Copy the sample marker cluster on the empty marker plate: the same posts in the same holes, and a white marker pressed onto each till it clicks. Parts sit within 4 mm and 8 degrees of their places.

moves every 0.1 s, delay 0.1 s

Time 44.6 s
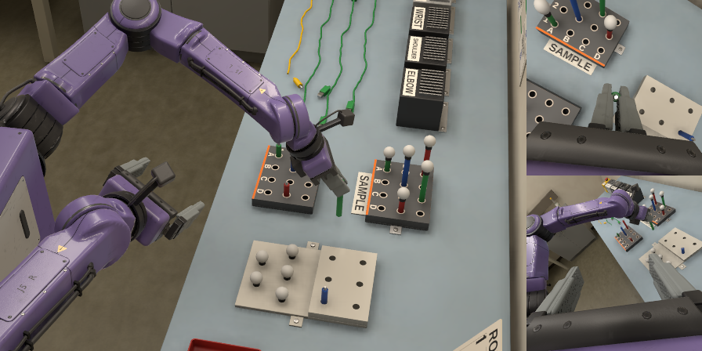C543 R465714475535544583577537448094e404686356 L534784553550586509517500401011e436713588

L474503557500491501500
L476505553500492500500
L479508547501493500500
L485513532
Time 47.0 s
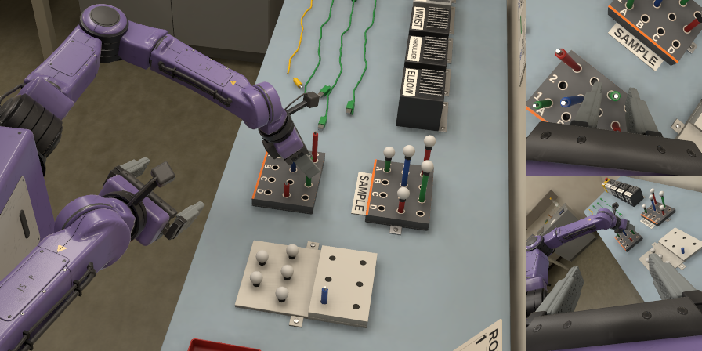C543 R465714475535544583577537448094e404686356 L524796576548586515528501404036e422727597

L500498500
L500489500
L500479498
L498471490499501500500
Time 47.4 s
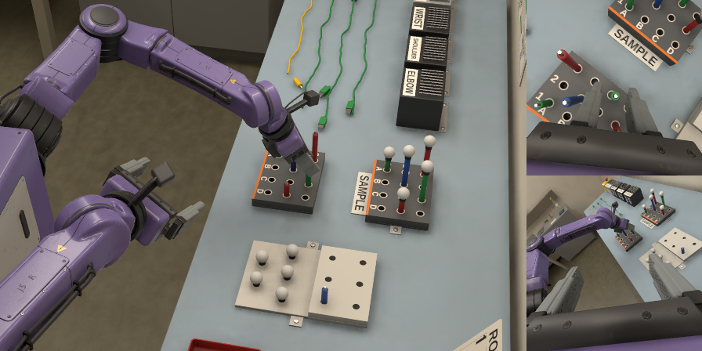C543 R465714475535544583577537448094e404686356 L524792576548586515528501404036e421727597

L496470480500503500500
L493477465500505501500
L491486452500507501500
L490495444500509502500
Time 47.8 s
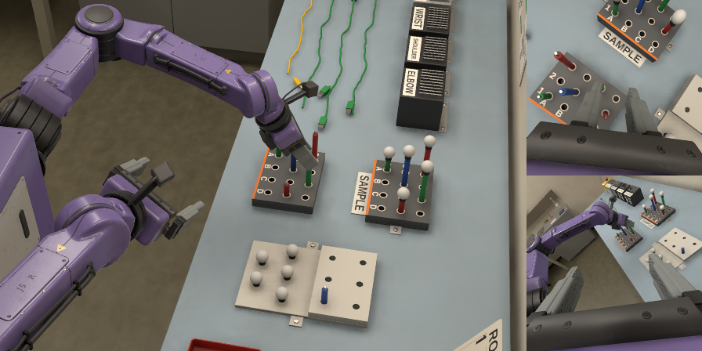C543 R465714475535544583577537448094e404686356 L521784563549587512522501402036e421725597

L489499442500511501500
L489502442499511501500
L488505443499511501500e519482489
L489511444499511502500e524484486
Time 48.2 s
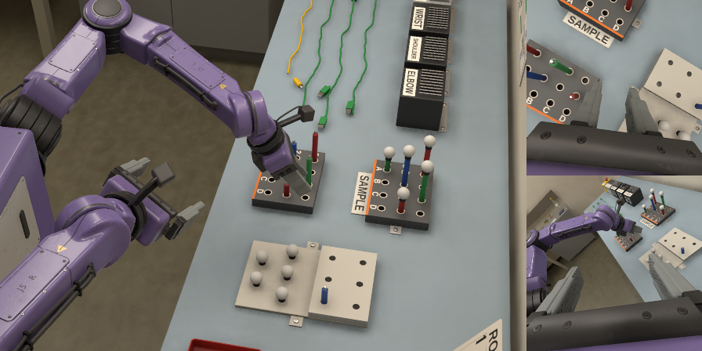C543 R465714475535544583577537448094e404686356 L518785545549587506511501401036e428718594

L490519448499511502500e525484484
L492528458499509501500e525490484
L494534471499507501500e521497487
L496533485500505501500e516504491
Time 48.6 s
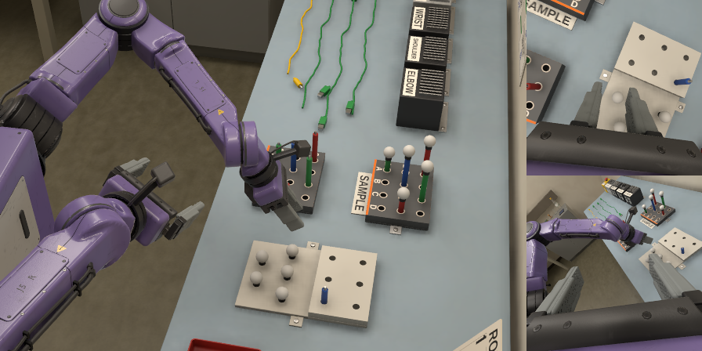C543 R465714474535544583577537448094e404686356 L515793530547588500500501400036e437714588

L498527495e510503494
L500516500
hold
L500501500
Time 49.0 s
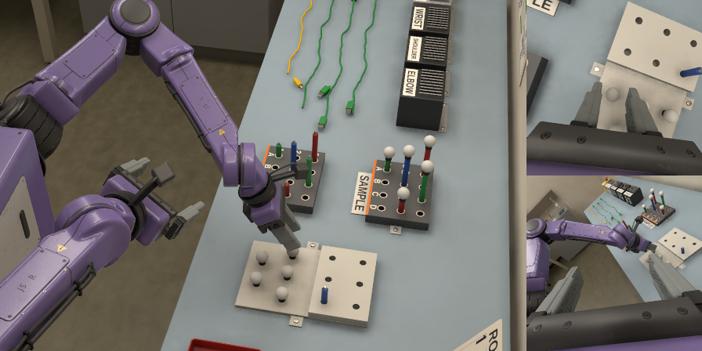C543 R465714475535544583577537448094e404686356 L514801528547588499497501400036e439715586

hold
hold
L500513500
L500525500
L500530499
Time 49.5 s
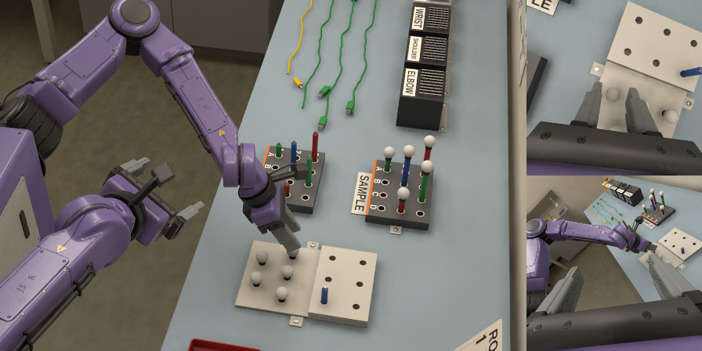C543 R464714475535544583577537448094e404686356 L514804528547588499497501400036e441715585

L500524499
L500513500
hold
hold
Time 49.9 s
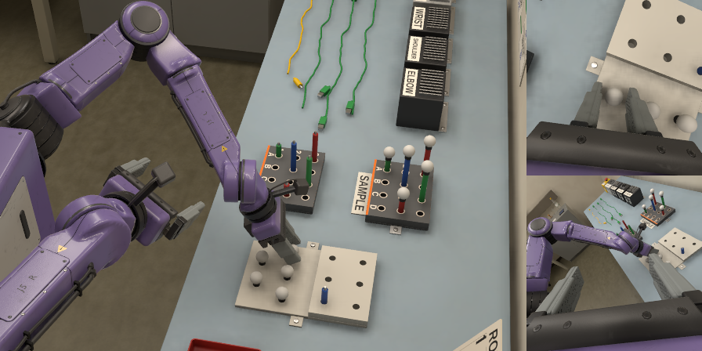C543 R465714474535544583577537448094e404686356 L514811528547588499497501400036e443717583

L500500500
hold
L500500500500500500464
hold
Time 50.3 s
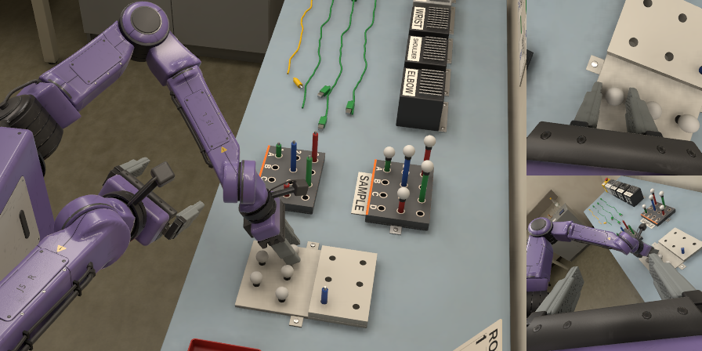C543 R465714474535544583577537448094e404686356 L514811528547588499497501400028e443717583

hold
hold
L500498499
L500491499
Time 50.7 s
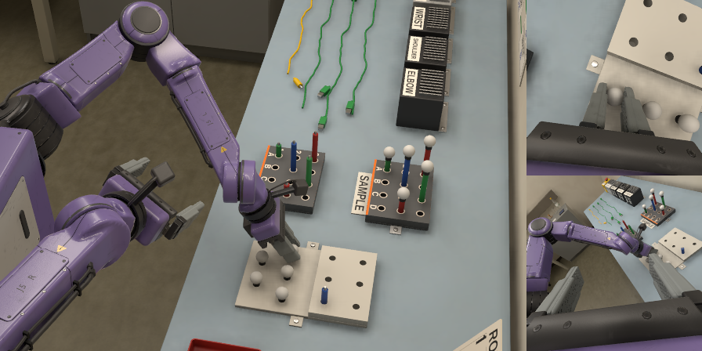C543 R465714475535544583577537448094e404686356 L514811528547588499497501400023e443717583

L500481500e491498507
L500468505500498500500
L499458511500495500500
L498453522500492500500
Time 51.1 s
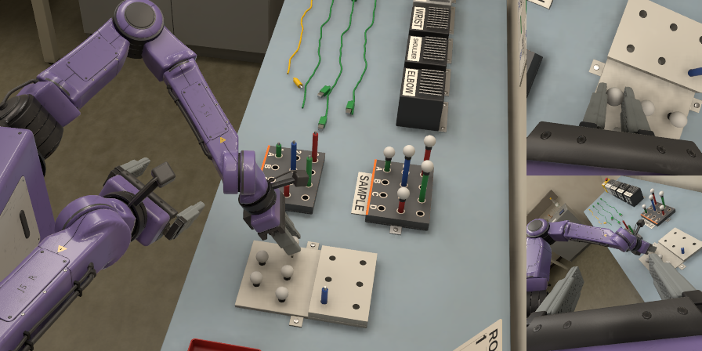C543 R465714474535544583577537448094e404686356 L514801530547588500499500400023e439715587

L497455534500491500500
L496462546500489500500
L495471555500489500500
L495481561501488500500
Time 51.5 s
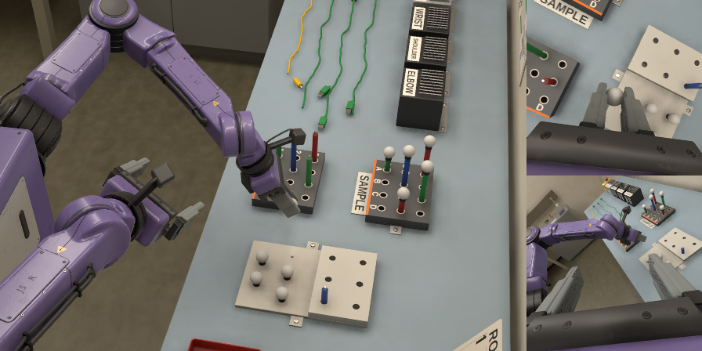C543 R465714474535544583577537448094e404686356 L513787544547588505511500401023e425721595

L495488563501487501500
L494494564501486501500
L494498564501487501500
L494500565501487500500e472536502
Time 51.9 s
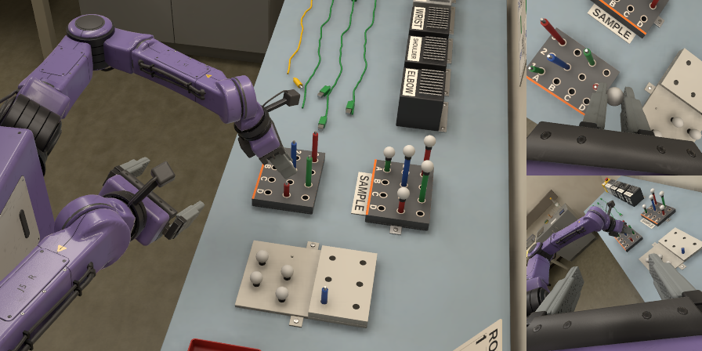C543 R465714474535544583577537448094e404686356 L511783565546588512526500403023e413737599

L494502566501488500500
L493505566501488500500
L493509564501489501500
L494516556501490500500
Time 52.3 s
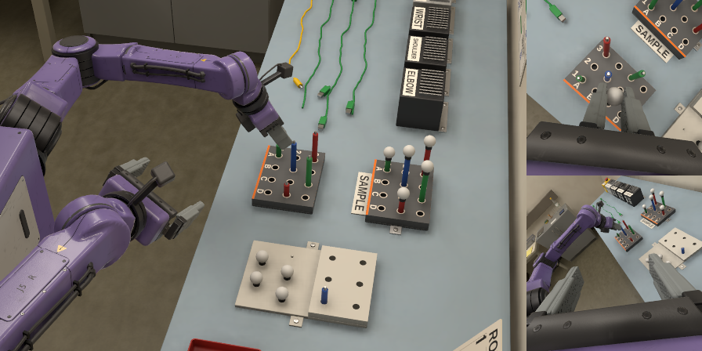C543 R465714475535544583577537448094e404686356 L509785591543588519540500408023e405746599

L496523545501492500500
L497527527e494510498
L499525513501497500500e497508498
L499516504e498505499
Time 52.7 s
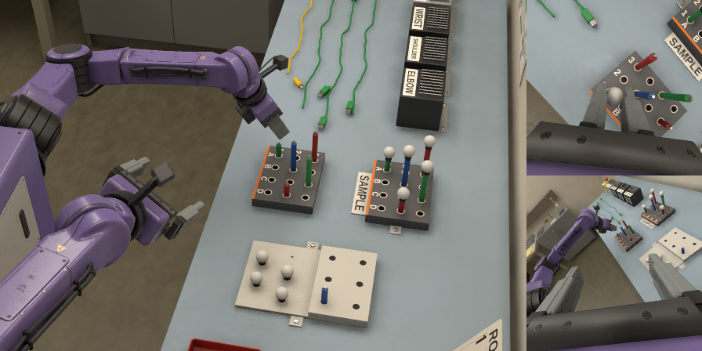C543 R465714475535544583577537448094e404686356 L509793600542588522545501411023e403750599

hold
hold
L500500499
hold
L500501500
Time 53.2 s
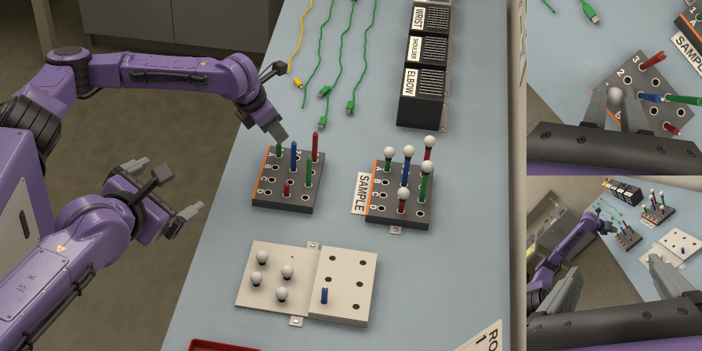C543 R465714475535544583577537448094e404686356 L509795600542588523546501411023e402750599

L500503500
L500507500
L500510500
L500512500
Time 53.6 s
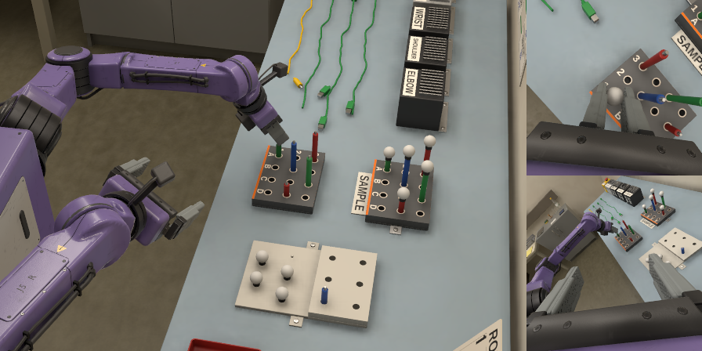C543 R465714475535544583577537448094e404686356 L509797600542588523546501411023e402750599

L500514500
L500515500
L499513500
L499512501499500501500
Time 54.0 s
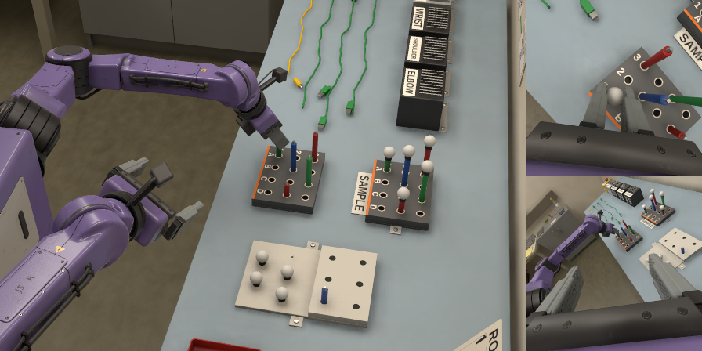C543 R464713474535544583577537448094e404686356 L509799600543587523546501411023e402750599

L500507501
L500502501
L500501501
hold
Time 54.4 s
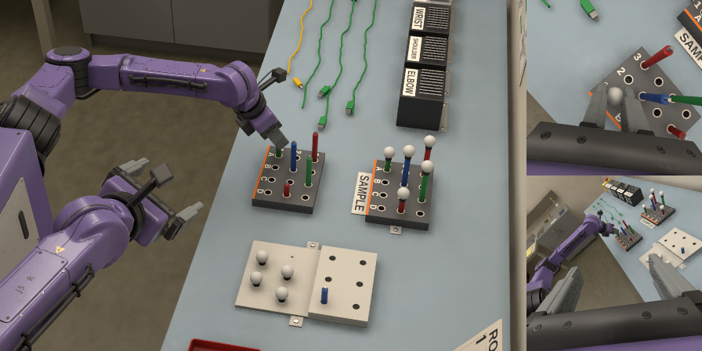C543 R465714475535544583577537448094e404686356 L509799600542588522546501411023e402750599

hold
hold
L500501500500500500513
hold
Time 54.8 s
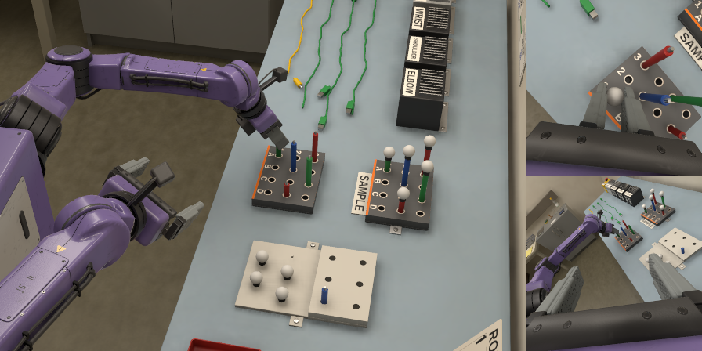C543 R465714474535544583577537448094e404686356 L509799600542588522546501411036e402750599

hold
hold
L499493500
L500482500e501502499
L500470495500501501500
